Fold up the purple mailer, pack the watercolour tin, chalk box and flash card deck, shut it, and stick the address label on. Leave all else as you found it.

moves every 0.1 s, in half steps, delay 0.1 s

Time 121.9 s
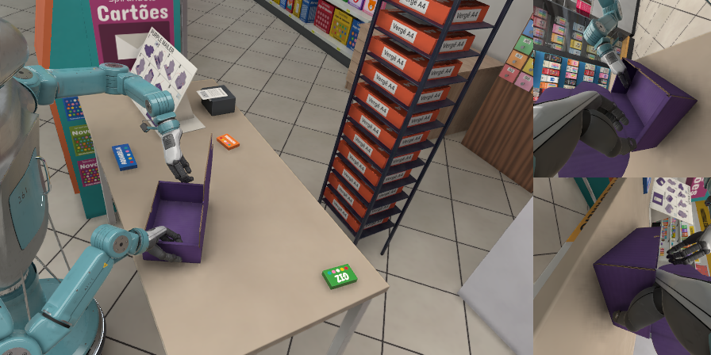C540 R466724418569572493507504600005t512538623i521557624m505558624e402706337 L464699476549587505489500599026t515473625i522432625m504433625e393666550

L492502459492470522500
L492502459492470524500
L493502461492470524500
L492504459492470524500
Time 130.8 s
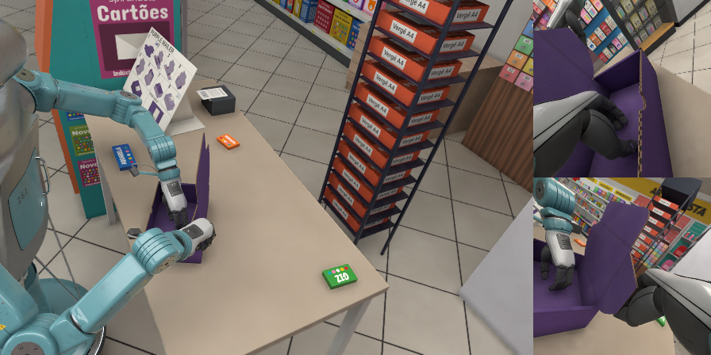C540 R481697408507594533564471571000t514543623i522549625m504548624e414697340 L459725450500600500441500581030t515476624i521430625m504430625e406681531

R454504537483496483500t502510496i498493497m501498499
R459504542478496480500t504524489i497483492m501493496
R466506545477496476500t506533481i497477487m501489493 Li501498500
R472504548476494472500t506532482
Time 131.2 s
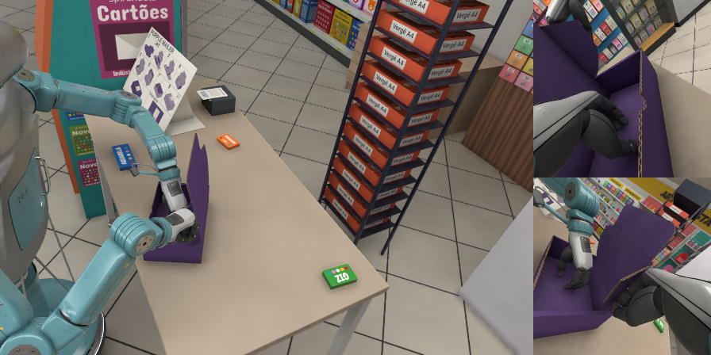C540 R471697413517596522559472576000t514543623i522549625m505549625e412699339 L459725450500600500441500581030t515476625i521431626m504430625e406681531

R481506550476494470500t506530483
R495506550476494470500m503491495 Lt501505501
R509506547476494470500t506523487i498483491m502493496 Li500499500
R522506543478494472500t505516492i499488495m502496498 Lt501504500
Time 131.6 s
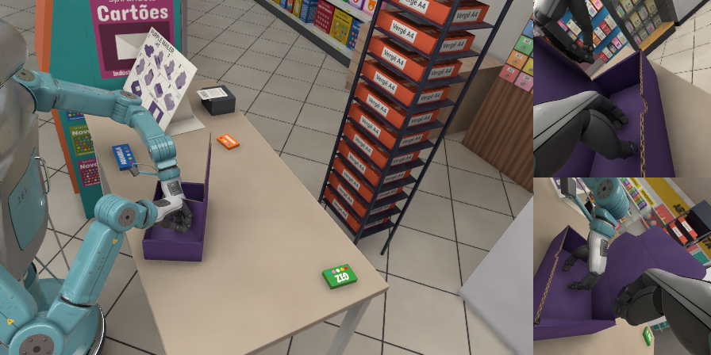C540 R468698422537593508551473582000t512547622i521547624m502547624e414700345 L459725450500600500441500581034t514479625i522430626m504430625e406680530

R534506538481496477500t503508495i500494497m501498499 Lt501503500i499500500
R540506529487496484500t503501498i503497499m501501500
R544504516494498491500t502497500i505500500m500502501 Lt502501501
R544502508i501501501
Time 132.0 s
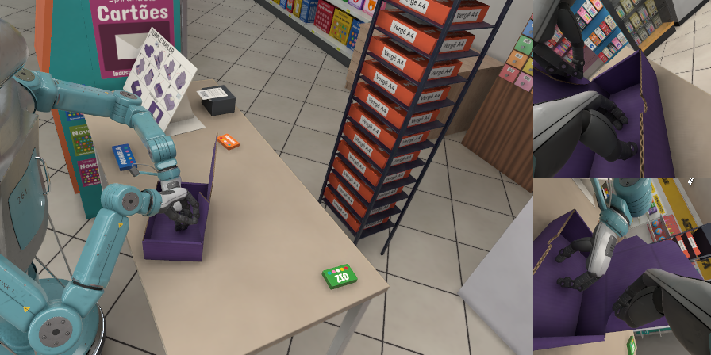C540 R474698429552585497544476586000t513545622i521549625m503548624e419699351 L459725450500600500441500581034t514479624i521430625m504430625e406681531

R545502504 Lt502500501i500501500
R539502503 Lt502499501
R525502501t500499500
Lt503499501i499502500
